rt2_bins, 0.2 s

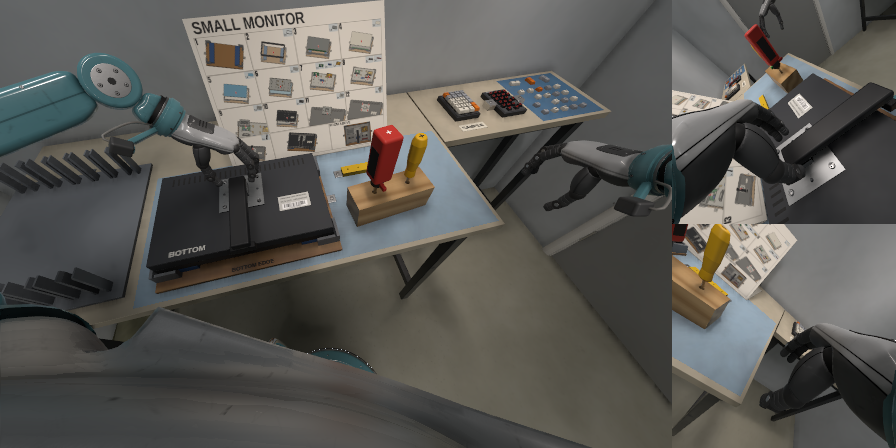R 562 -287 126, 16 8 -98, 89 42 18, 66, tips 15 6 125, 21 87 125, 4 88 126. L 438 323 101, -8 -5 -100, -50 87 0, 52, tips 15 -13 124, 21 -81 125, 5 -80 125. Base. Head 16 58. Camera 160 18 477, 51 14 -85, 27 -96 0

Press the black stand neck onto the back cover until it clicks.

0 128 128 128 128 128 128 78 128 128 128 128 128 128 128 128 128 121 139 146 128 128 128 116 128 128 128 128 128 128 128 128 128 128 128 128 128 128
